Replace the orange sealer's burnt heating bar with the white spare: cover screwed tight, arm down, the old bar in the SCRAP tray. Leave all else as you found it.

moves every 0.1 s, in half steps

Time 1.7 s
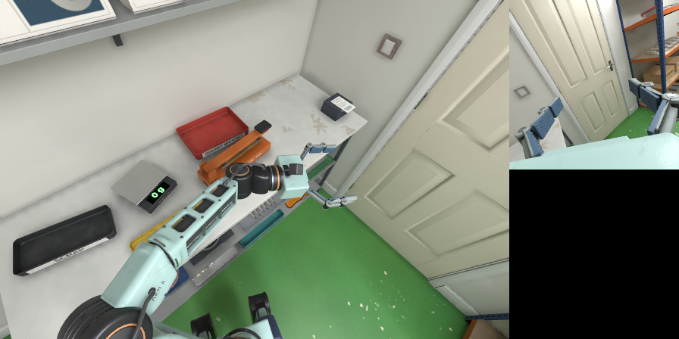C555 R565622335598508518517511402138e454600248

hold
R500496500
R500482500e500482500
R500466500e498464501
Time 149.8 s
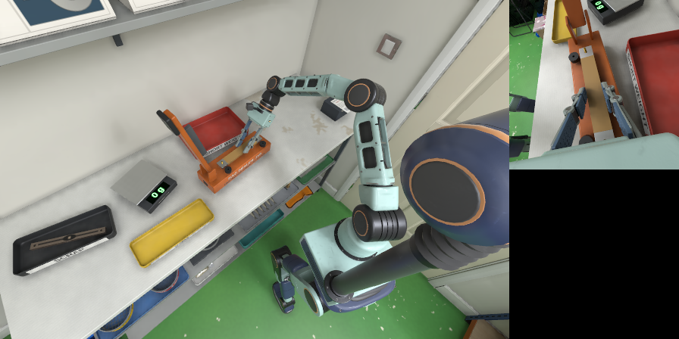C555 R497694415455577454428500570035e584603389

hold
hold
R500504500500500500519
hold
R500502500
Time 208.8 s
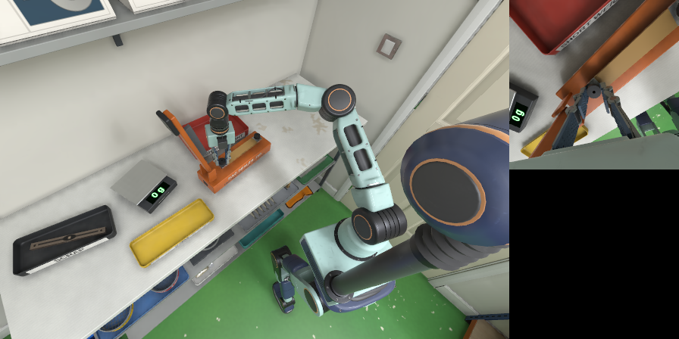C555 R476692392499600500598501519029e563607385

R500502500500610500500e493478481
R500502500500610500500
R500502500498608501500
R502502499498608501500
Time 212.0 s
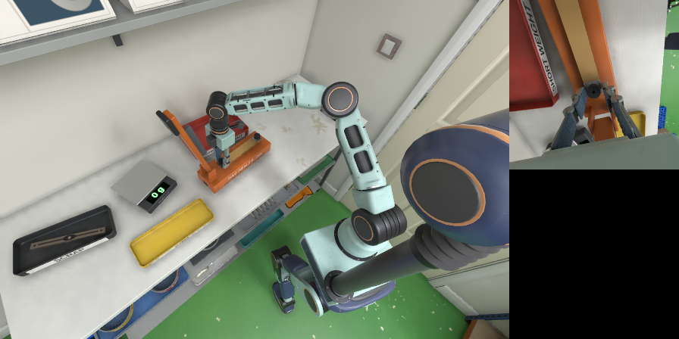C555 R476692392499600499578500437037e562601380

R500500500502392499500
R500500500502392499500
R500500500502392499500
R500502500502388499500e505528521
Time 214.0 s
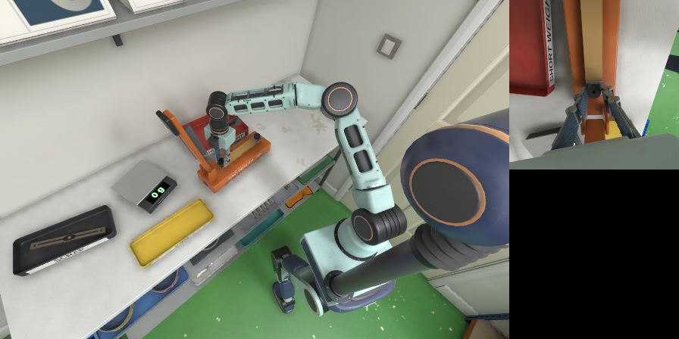C555 R476692392499600500586500449029e562602381

R502500499498610501500
R502500499498610501500
R502500499497610499500e488480479
R502500499497610499500
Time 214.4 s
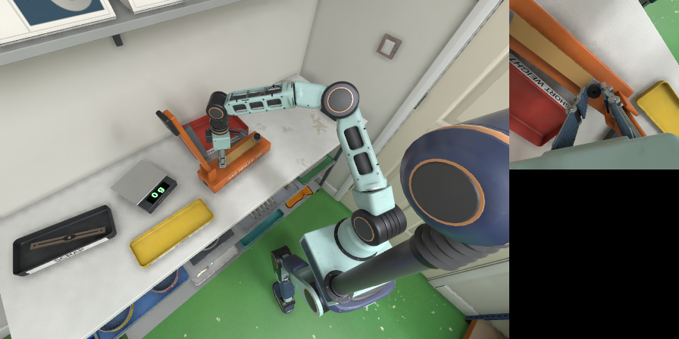C555 R476692393499600500520500402029e560597376

R501500497497608499500
R501500497499610498500e488486477
R501500497497610499500
R501500497498612501500
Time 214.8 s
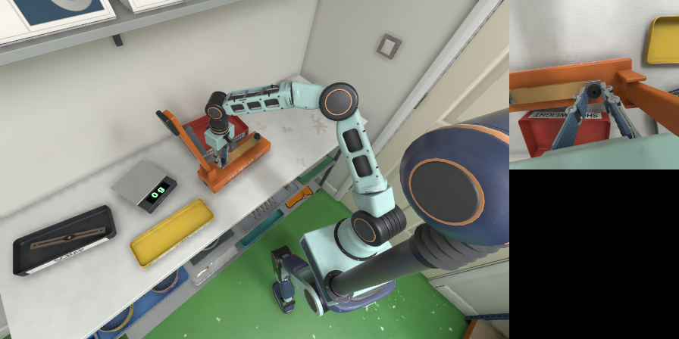C555 R476692393500600500433499425029e557593370

R501500497498610501500
R501500497498600501500
R501500497500564500500
R501500497500524500500
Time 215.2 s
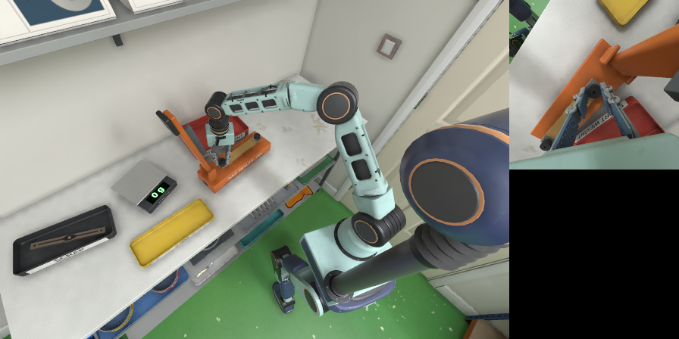C555 R476692393499600500401499485029e555590365

hold
hold
R501500497499486498510
R501500497499470498508
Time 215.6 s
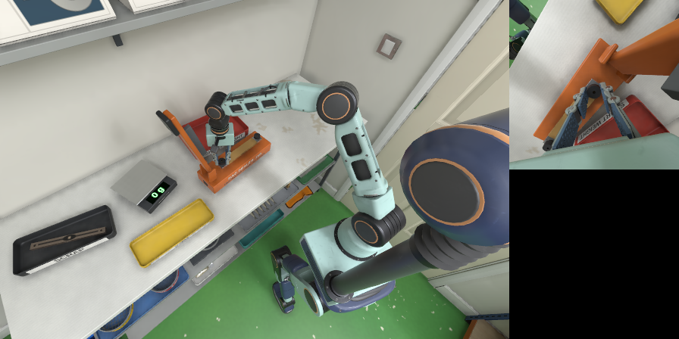C555 R476692393500600500401500484030e554590365

R501500497500436500500e512512521
R500500500500406500500
R501500502500394500500
R498500501500392500500
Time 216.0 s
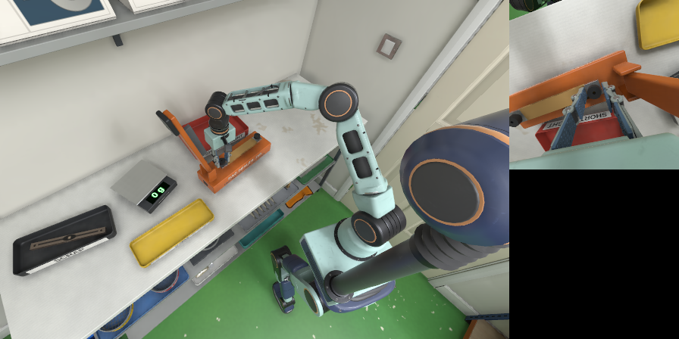C555 R476692392499600500430499429037e557593370

R500500500502392499500
R500500500502390499500e514520529
R500500500502390499500
R501500502500390500500
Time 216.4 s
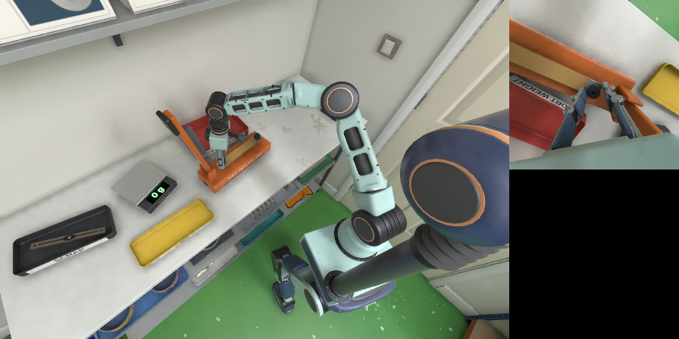C555 R476692392500600500505500400037e560597375

R500500500500390500500
R500500500502390499500e511524524
R500500500502388499500
R500502500502392499500
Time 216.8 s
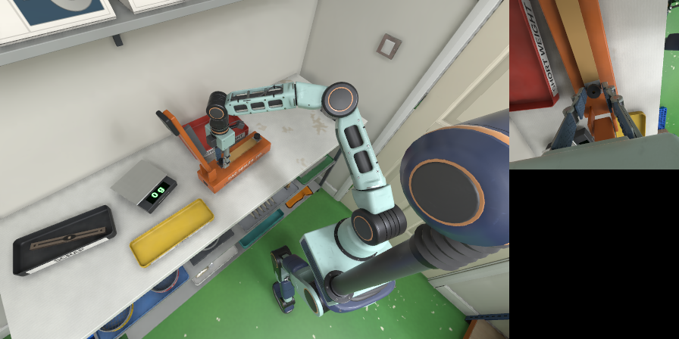C555 R476692392500600500578500437037e562602381

R500500500502392499500
R500500500502390499500e508528523
R500500500500390500500
R500500500500390500500
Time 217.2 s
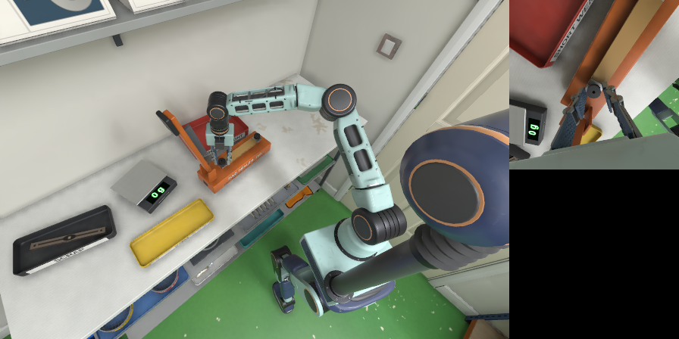C555 R476692392499600500599501514037e564607385

R500500500502390499500
R500500500502396499500e504526518
R500500500502436499500
R500502500500478500500
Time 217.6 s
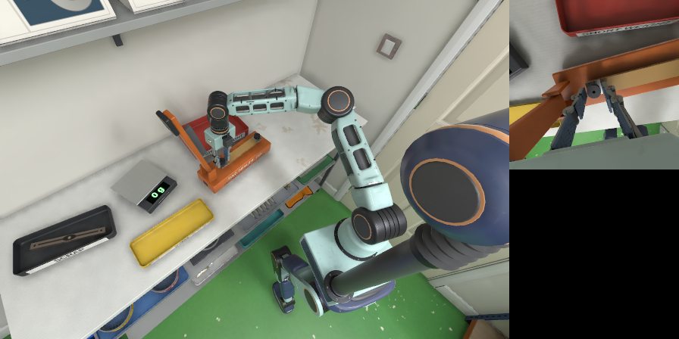C555 R476692393499600500568500574037e564612388

hold
hold
R500500500500512500488
R500500500500530500500
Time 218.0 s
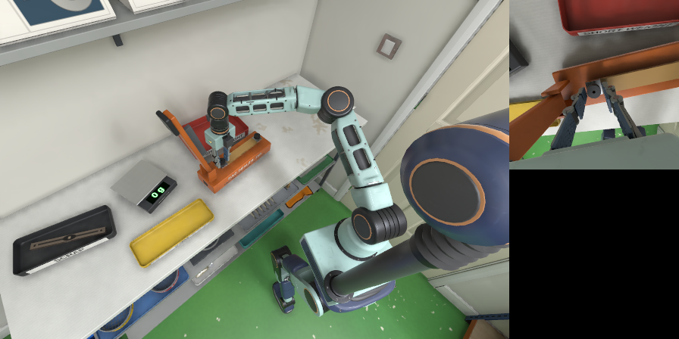C555 R476692392500600500567501574037e564612388

R500500500500562500500
R500500500498594501500
R500500500498606501500e495480485
R500500500498610501500
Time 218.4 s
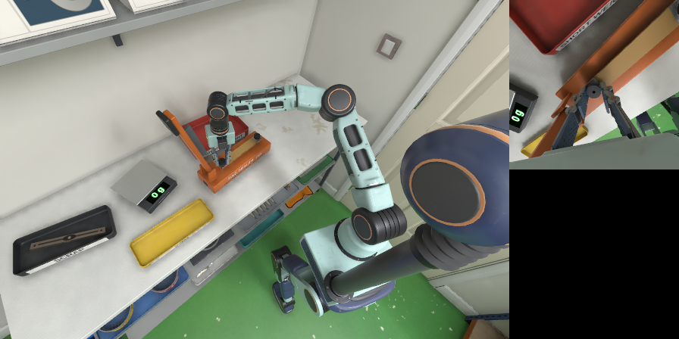C555 R476692392500600500598501519029e563608385

R500500500500610500500
R500500500500610500500e493476481
R500500500498610501500
R502500499498610501500
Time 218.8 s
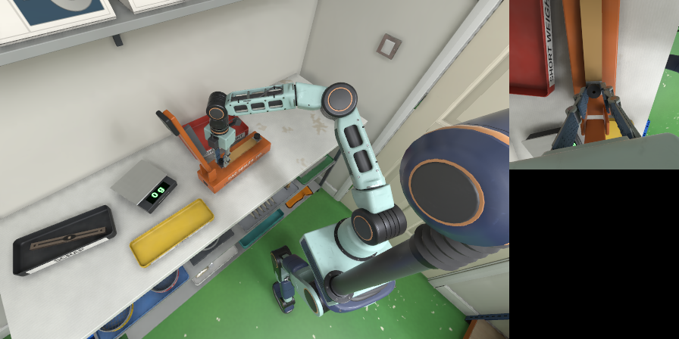C555 R476692392499600500580500440029e562602381

R502500499500608500500
R502500499499610498500e490480478
R502500499497608499500
R502500499498610501500
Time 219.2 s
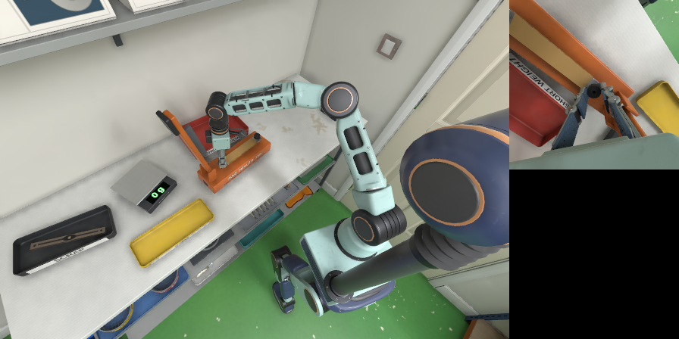C555 R476692393499600500510500400029e560597376

R502500499498610501500
R502500499497608499500e488484479
R501500497497610499500
R501500497497610499500
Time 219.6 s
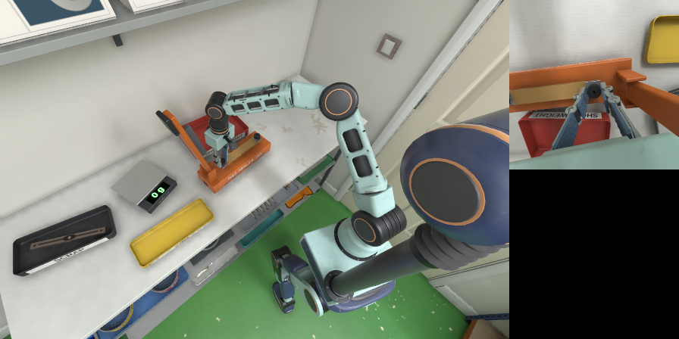C555 R476692393499600500433499426029e557593370

R501500497498610501500
R501500497498602501500e491490480
R501500497500562500500
R501498497500522500500
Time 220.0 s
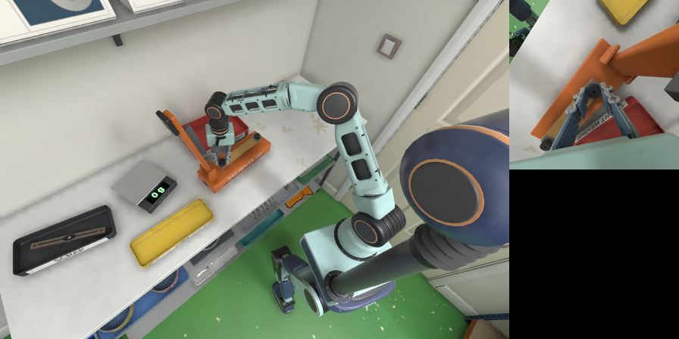C555 R476692393499600500401500485029e555591366

hold
hold
R501498497500486500510
R501498497500470500508
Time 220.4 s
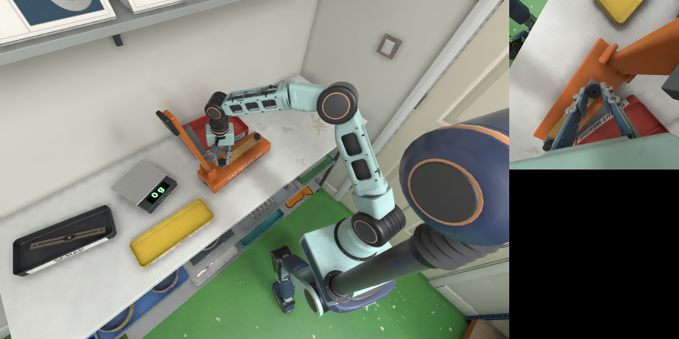C555 R476692393499600500401500484030e555591366

R501500497500436500500
R500502500499404498500
R501500502499392498500e513518529
R498500501500392500500
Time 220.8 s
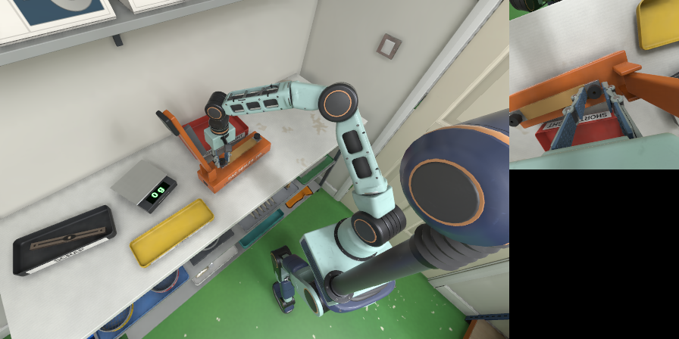C555 R476692392500600499430500429037e557593370

R500500500503392501500
R500500500502392499500e514520527
R500500500502390499500
R499502503500390500500
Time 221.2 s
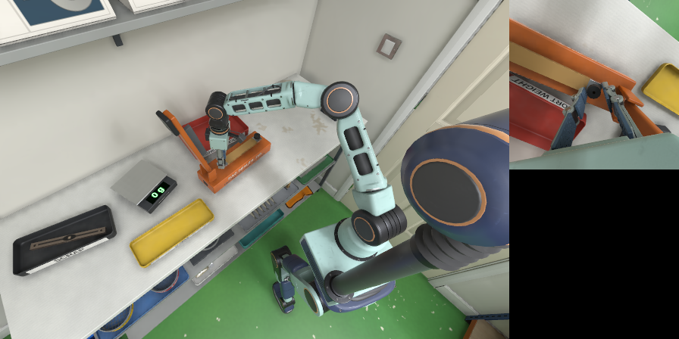C555 R476692392500600500494500400037e560597376

R500500500500390500500
R500500500502390499500e511524524
R500500500502390499500
R500500500502388499500
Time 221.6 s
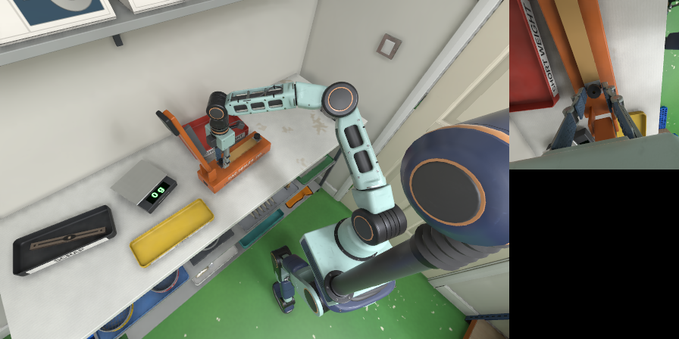C555 R476692392499600500570500429037e562602381

R500500500502390499500e507526521
R500500500502392499500
R501500502500392500500
R500500500500388500500
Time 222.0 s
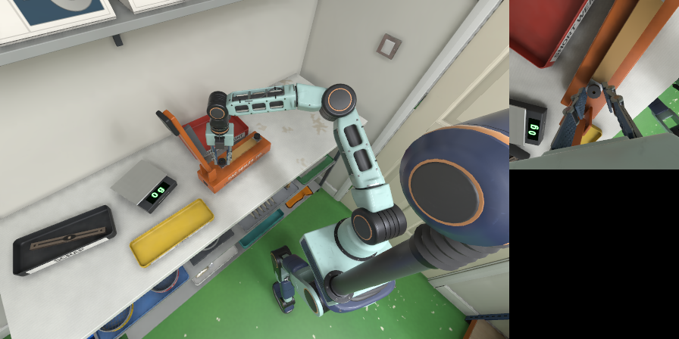C555 R476692393499600500599501515037e564607385

R500500500502392499500e505528520
R500500500502398499500
R500500500500436500500
hold
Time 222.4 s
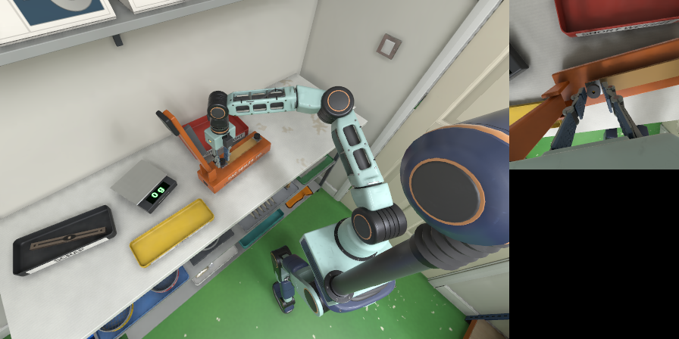C555 R476692393499600499567501574037e564612388

hold
hold
R500500500500512500488
R500500500500528500500
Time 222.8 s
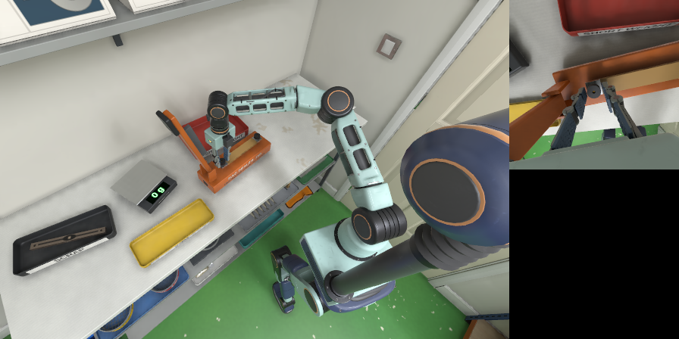C555 R476692393499600499569501572037e564612388

R499500498500562500500
R500500500500594500500e495482487
R500500500500606500500
R500502500498610501500
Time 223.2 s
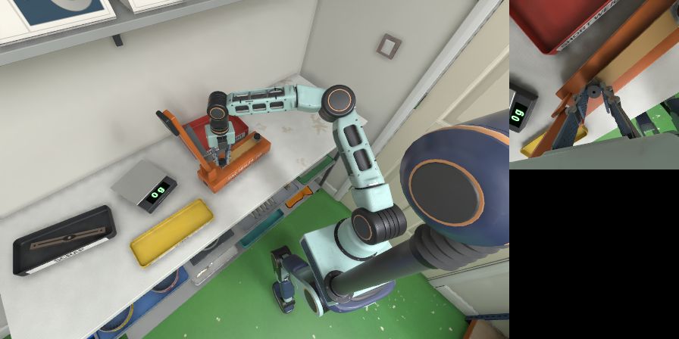C555 R476692392500600500598500520029e563608385

R500502500498612501500
R500502500498610501500e492478484
R500502500498610501500
R500502500498610501500
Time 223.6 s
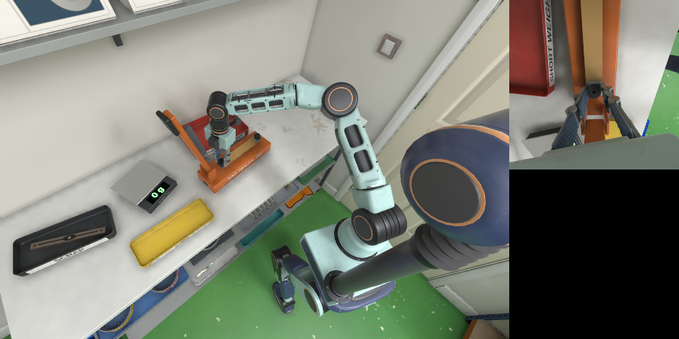C555 R476692393499600500580501441029e562602381

R500502500499610498500e488480479
R500502500499612498500
R500502500497610499500
R500502500498610501500
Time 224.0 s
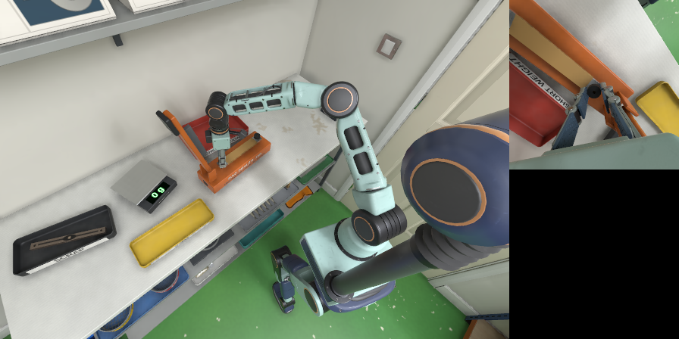C555 R476692393500600500510500400029e560597376

R500502500498610501500e490484478
R499502498498612501500
R499502498498610501500
R501502497498608501500
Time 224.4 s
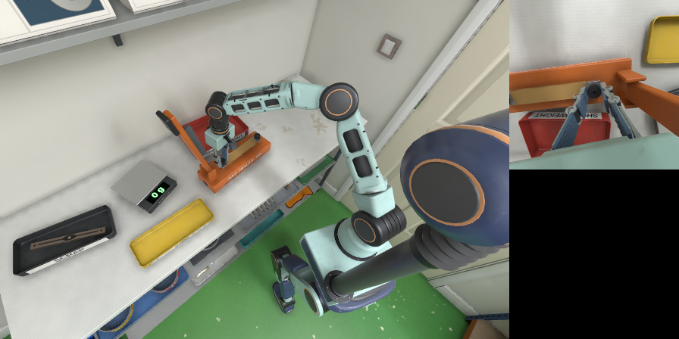C555 R476692393499600500433499426029e557593370

R502502499498610501500e488486479
R502502499497602499500
R499502498499564498500
R499502498500522500500
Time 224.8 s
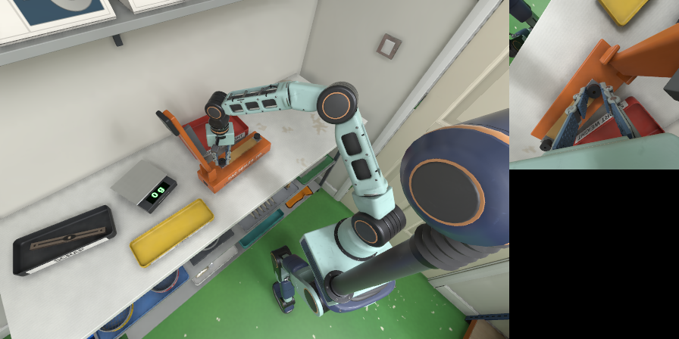C555 R476692393499600499402499483029e555591366

hold
hold
R502502499500488500510
R502502499500470500508
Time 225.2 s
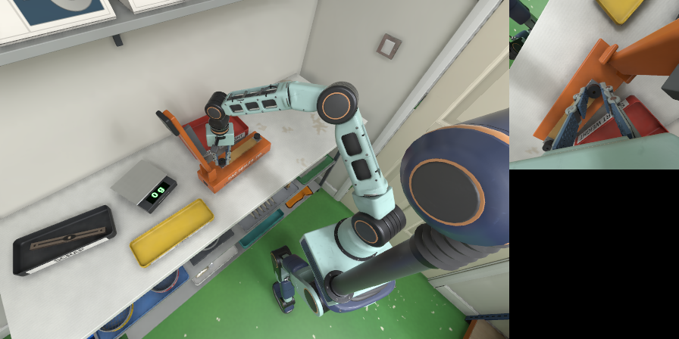C555 R476692393499600500401499484031e555591366

R500500500500436500500
R498498501500406500500e513516525
R501500502502394499500
R500500500502392499500
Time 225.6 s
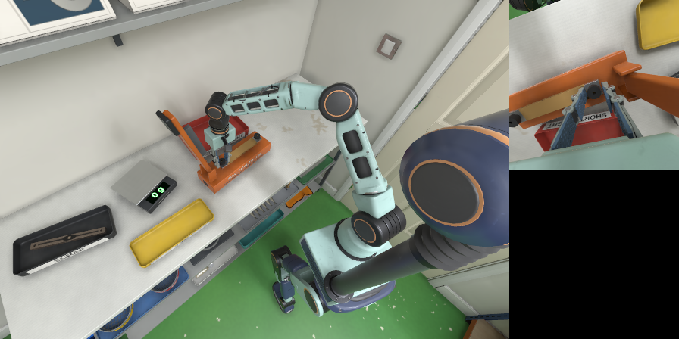C555 R476692393500600500430500428037e557593370

R499498498502392499500e512518528
R500500500500392500500
R501502502500392500500
R500500500502390499500
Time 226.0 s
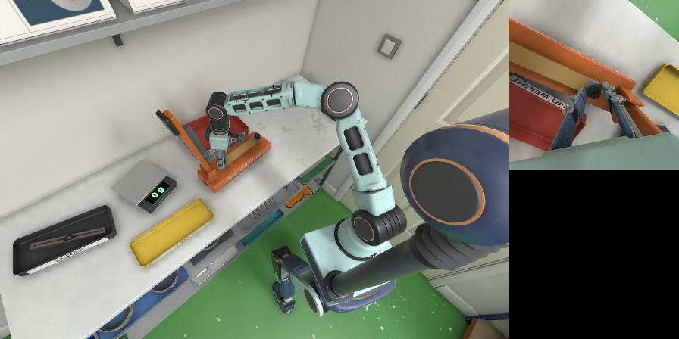C555 R476692392500600499505500400037e560597376

R500500500502390499500e511524526
R500500500502390499500
R499500503500390500500
R500500500500390500500
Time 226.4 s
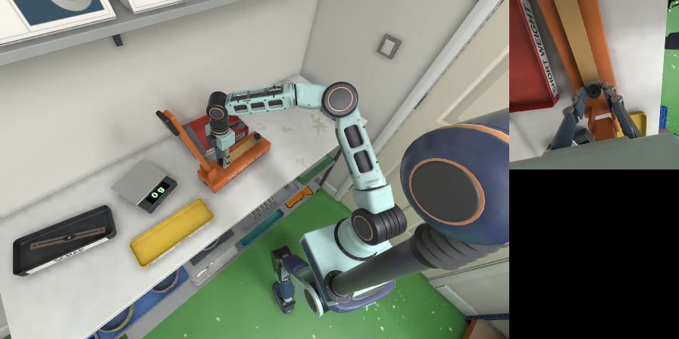C555 R476692392500600500577500436037e562602381

R500502500502390499500e508526523
R500500500502390499500
R500500500502392499500
R500500500502392499500e506526517
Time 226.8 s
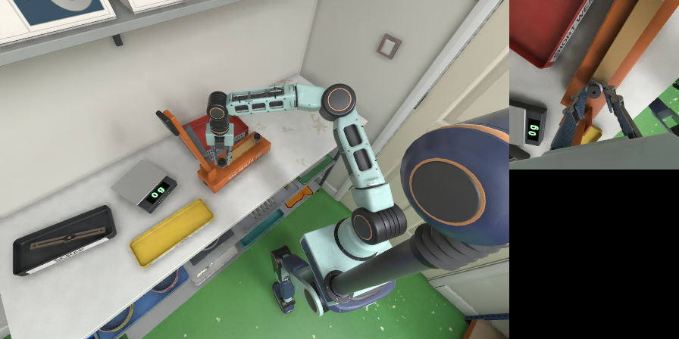C555 R476692393500600500599500514037e563607385

R500500500502388499500
R499500503500398500500
R500500500500436500500
hold
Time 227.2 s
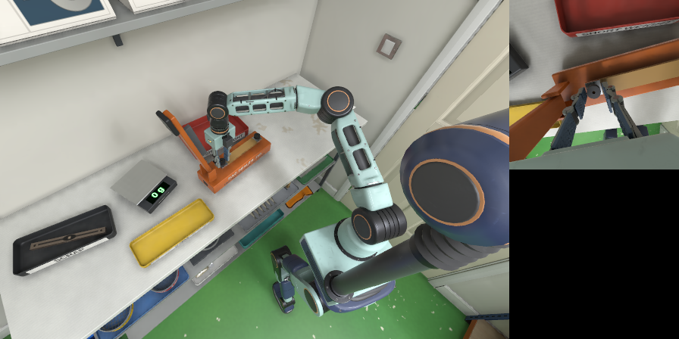C555 R476692393500600500567501574037e564612388

hold
hold
R500500500500512500481
R500500500500528500500
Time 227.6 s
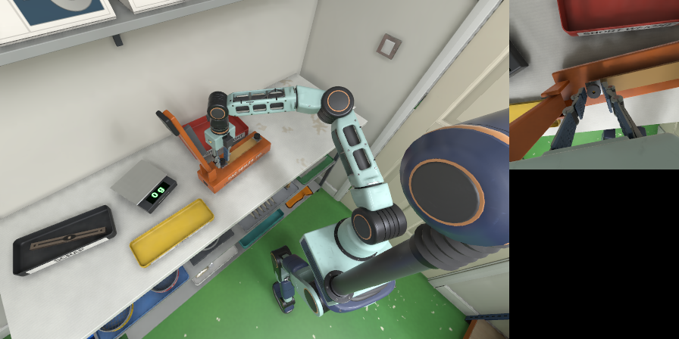C555 R476692393500600500569500572037e564612388

R499500498500560500500e498492494
R500500500498592501500
R500500500498606501500
R500500500500608500500
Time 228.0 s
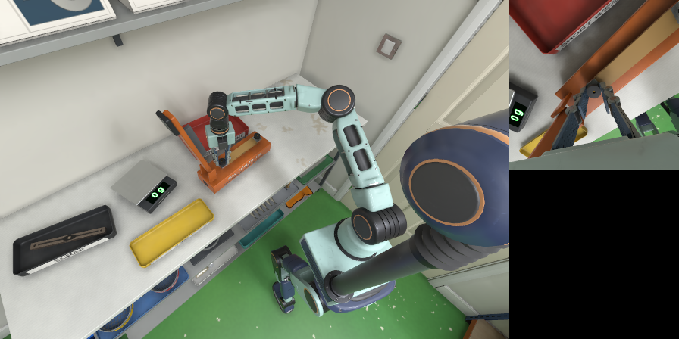C555 R476692392500600499595501530029e563608385

R500500500498610501500e494476483
R500500500498610501500
R500500500498610501500e494478483
R500500500500608500500
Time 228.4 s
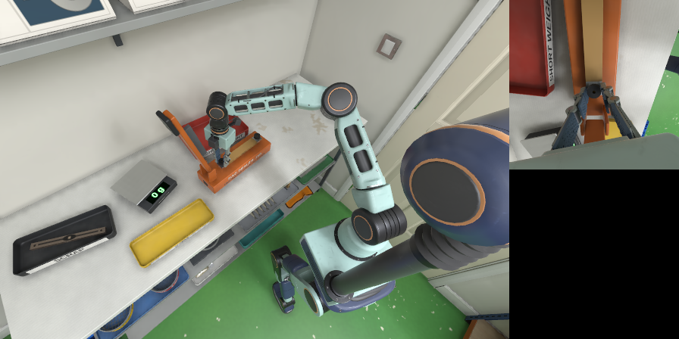C555 R476692392499600500587500450029e562603381

R500500500500608500500
R500500500498608501500e491482480
R502500499498608501500
R502500499498606501500
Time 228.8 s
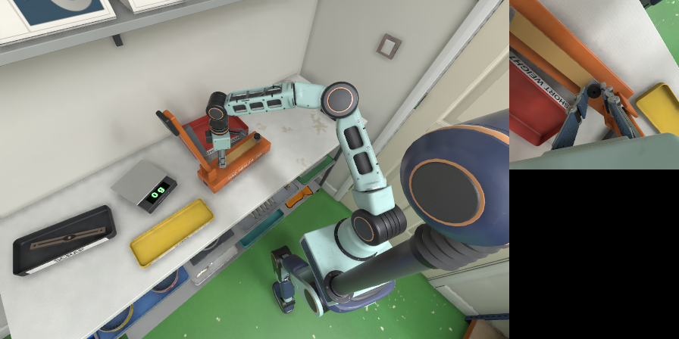C555 R476692393499600500523500403029e560598376

R502500499497594499500
R502500499497580499500
R502500499498564501500e495492491
R502500499498554501500
